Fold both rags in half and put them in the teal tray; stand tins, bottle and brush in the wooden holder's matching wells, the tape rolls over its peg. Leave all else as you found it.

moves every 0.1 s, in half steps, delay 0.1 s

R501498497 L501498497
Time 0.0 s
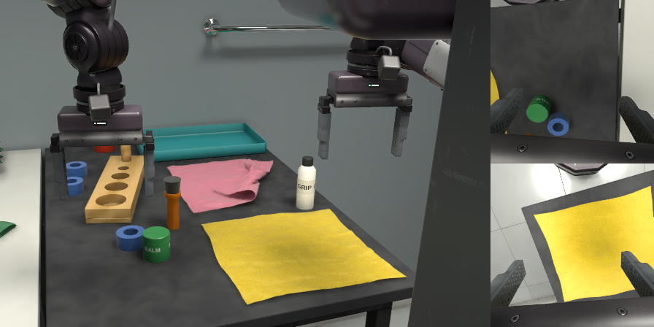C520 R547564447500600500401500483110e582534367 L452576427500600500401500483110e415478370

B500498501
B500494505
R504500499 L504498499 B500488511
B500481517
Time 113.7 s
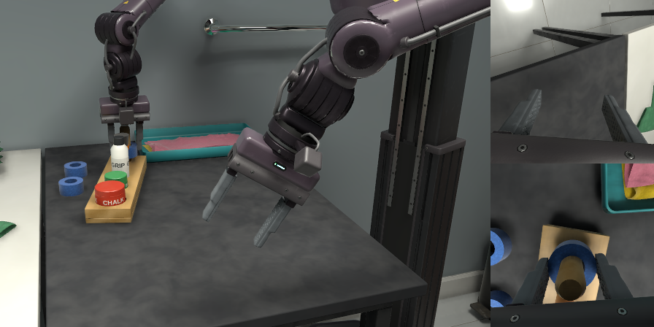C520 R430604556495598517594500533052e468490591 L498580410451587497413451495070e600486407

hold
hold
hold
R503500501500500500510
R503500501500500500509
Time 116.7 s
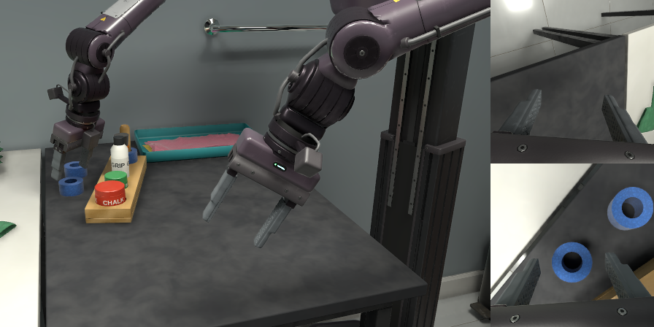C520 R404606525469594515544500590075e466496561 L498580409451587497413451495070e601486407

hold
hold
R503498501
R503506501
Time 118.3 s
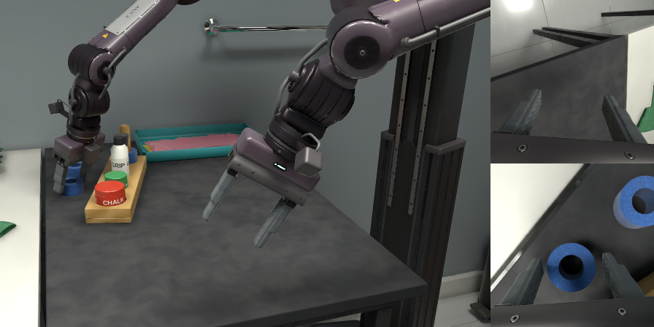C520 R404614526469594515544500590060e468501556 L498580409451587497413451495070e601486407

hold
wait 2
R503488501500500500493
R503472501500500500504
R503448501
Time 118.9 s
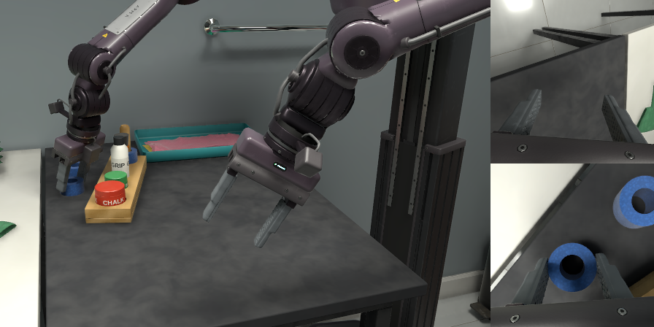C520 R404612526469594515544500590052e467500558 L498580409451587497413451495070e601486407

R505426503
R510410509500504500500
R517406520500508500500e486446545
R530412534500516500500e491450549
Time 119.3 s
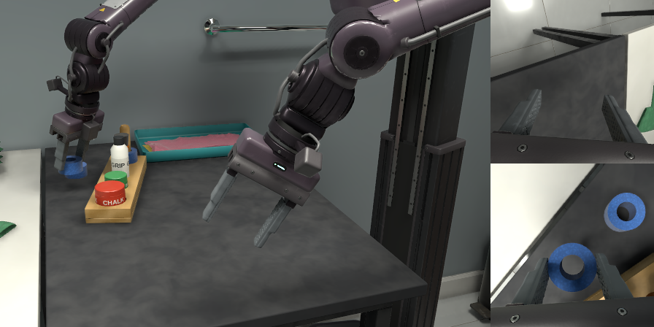C520 R405596527469594515545500589052e464488569 L498580410451587497413451495070e601486407

R545426552500526500500
R556442566502532499500
R563460574501536497500
R564468576499538498500
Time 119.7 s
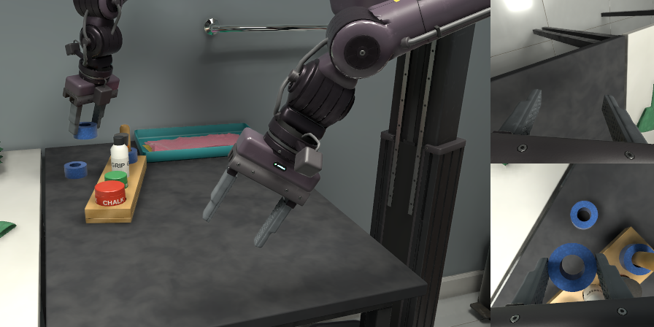C520 R413582537472594520559500581052e464482581 L498579409451587497413451495070e601486407

R564474576500538500500
R555480564502532499500
R544490549502524499500
R529504528500516500500
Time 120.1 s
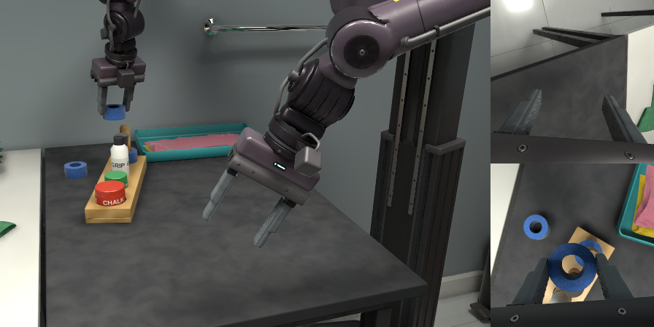C520 R427576554479594527580500560052e469480596 L498579410451587497413451495070e600486407

R515522512
R506524504
hold
R502500499500500500500
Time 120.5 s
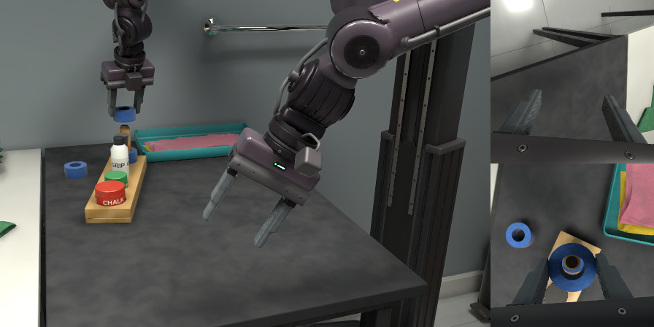C520 R429580556481594528583500556052e469481597 L498580409451587497413451495070e600486407

hold
hold
R504508501
R504520501
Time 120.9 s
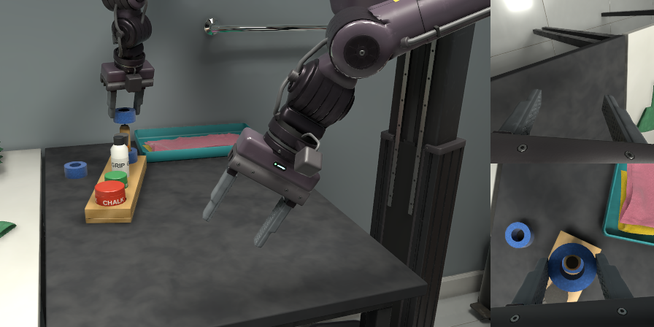C520 R429580556481594528583500556052e469481597 L498579410451587497413451495070e600486407

R503532501
R503538501e492512477
R504548501e491514473
R503554501
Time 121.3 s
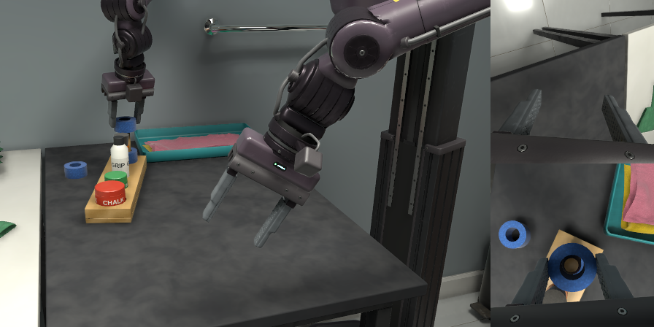C520 R429588556481594529583500556052e468484593 L498580410451587497413451495070e600486407

R503550501
R504536501
R504518499
hold
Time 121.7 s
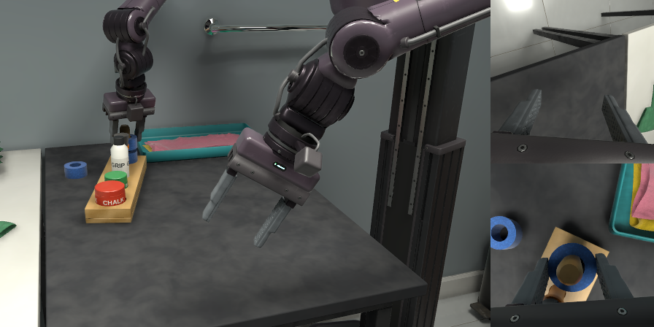C520 R429597556481594528583500556052e467487591 L498580410451587497413451495070e601486407

hold
hold
R503498501500500500510
R503498501500500500509
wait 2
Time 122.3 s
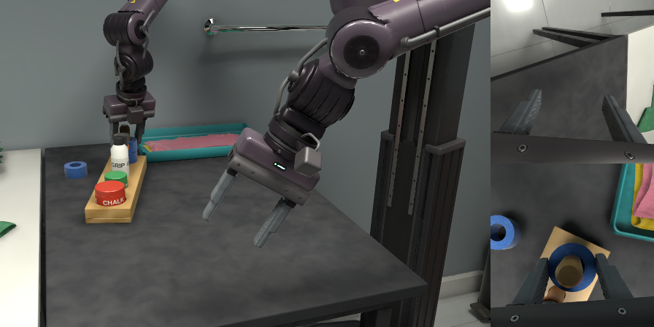C520 R429598556481594528583500556052e467487590 L498579410451587497413451495070e601486407

hold
hold
R504488499
R504472499
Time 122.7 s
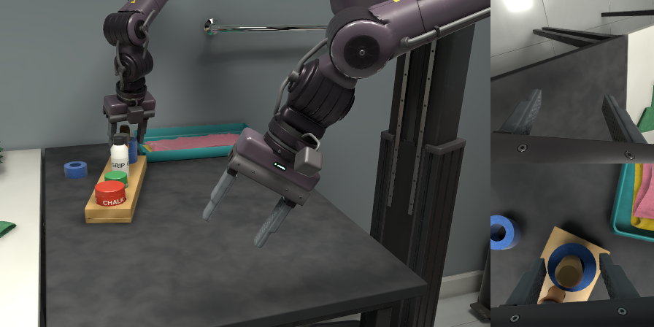C520 R430598556481594528583500556061e467487591 L498580410451587497413451495070e600486407

R501454502
R497440503
R486448509500496500514
R470474518500492500500
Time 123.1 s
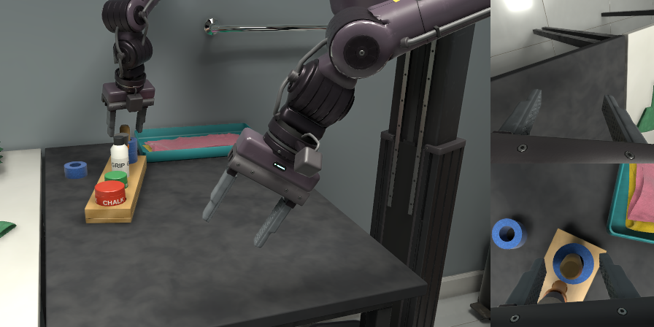C520 R429588557481594528582500557061e468483595 L498579410451587497413451495070e600486407

R452504520500488500500
R434528512500484500500
R424542494500480500500
R421546472500480500500e481526424
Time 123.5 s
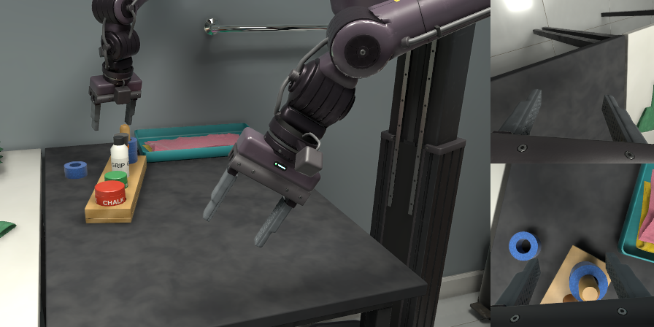C520 R416591560478594526576500565075e467485591 L498579410451587497413451495070e600486407

R428544461501482502500e483530413
R439542462501484502500e489538411
R459540474499488503500e495538428
R481536487499494503500
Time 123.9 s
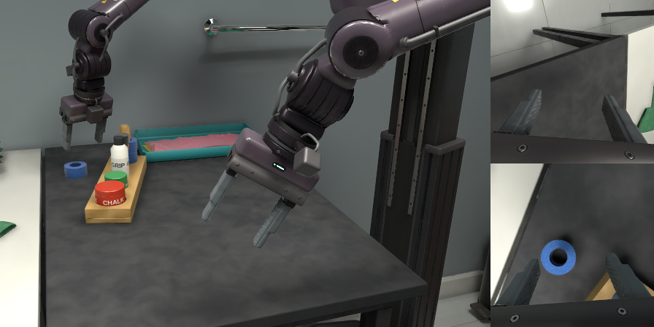C520 R401601552475594523567499574075e465492574 L498580409451587497413451495070e601486407

R497526497
R504512501500498500500
hold
hold
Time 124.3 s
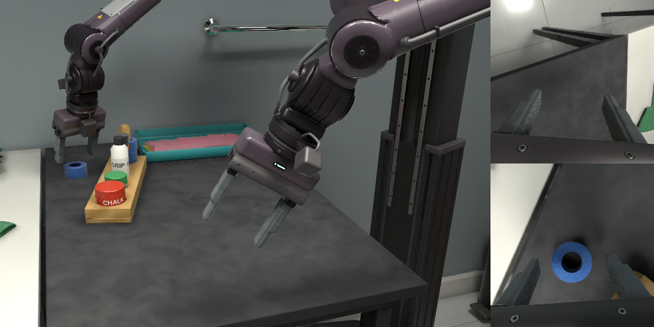C520 R399606551475594522565500576075e465495571 L498579410451587497413451495070e601486407

hold
R502512499
R501526502
R503532501501500502500
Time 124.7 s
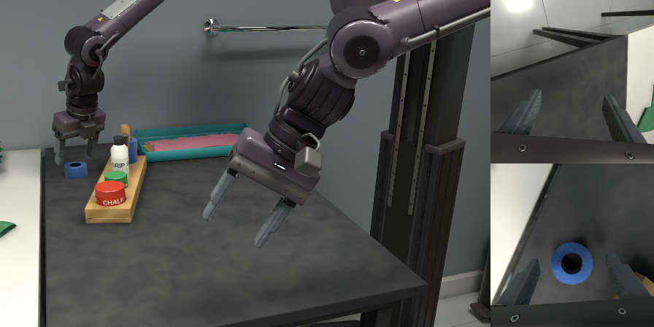C520 R399609551475594522565500576075e466497569 L498580410451587497413451495070e601486407

R504528501499500503472
R506516500
hold
hold
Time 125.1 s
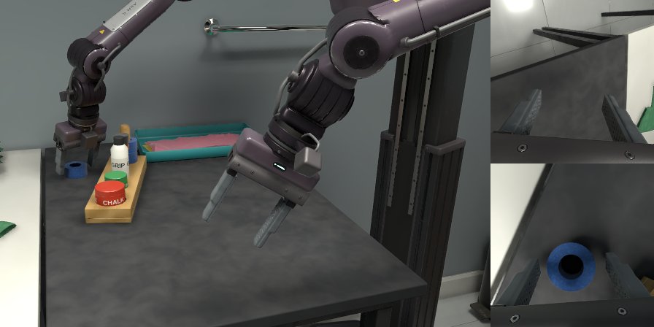C520 R399613551474594522565501576068e467500567 L498580410451587497413451495070e601486407

hold
hold
R503494501
R503480501500500500494
R503458501
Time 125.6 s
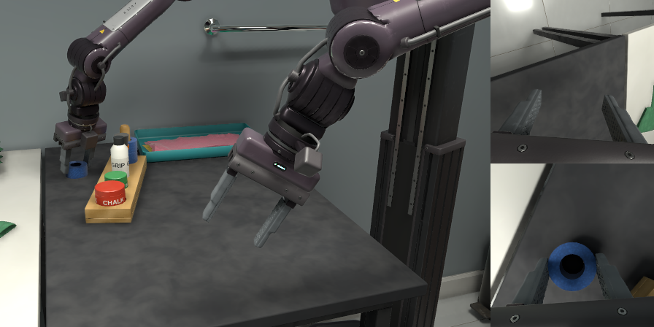C520 R399613551474594522565501576051e467500567 L498580409451587497413451495070e601486407

R504432501500502500500
R509410501
R520400504500510500500
R538402506500518500500
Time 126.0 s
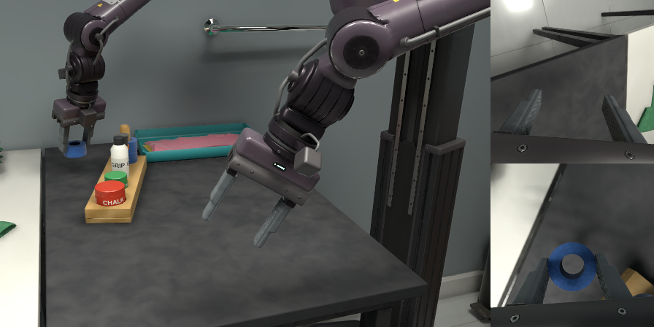C520 R401594551474594523568501573051e465488579 L498580410451587497413451495070e601486407

R563416511502530499500
R583432514502540499500
R594448515500544500500e505478526
R593460513499546498500e505482521
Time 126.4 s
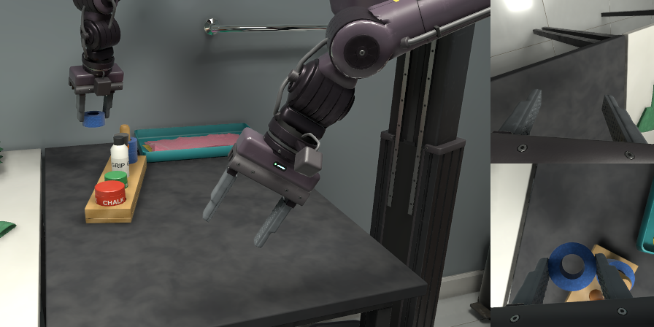C520 R417579554480594529585501553051e466481590 L498580410451587497413451495070e601486407

R580476511501538497500e501482508
R560492509501528497500e497482497
R534510506502518499500e496496489
R515524501e494502483
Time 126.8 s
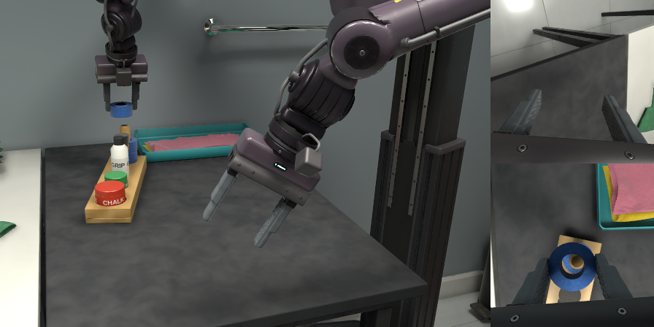C520 R429576556488594532594501534051e467478592 L498580410451587497413451495070e601487406

R506522500
R503506501
hold
hold
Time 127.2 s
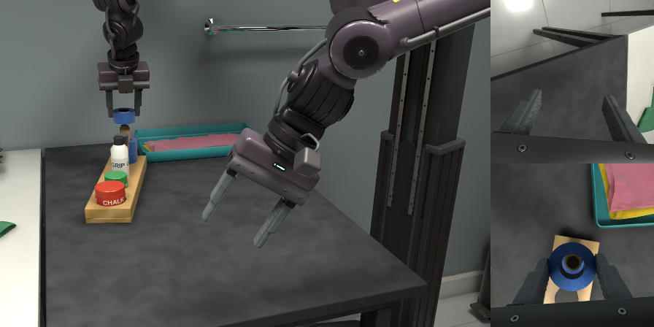C520 R429580556488594533595500533051e466478590 L498580410451587497413451495070e600486407

R502508499
R500520500
R500532500
R502538499
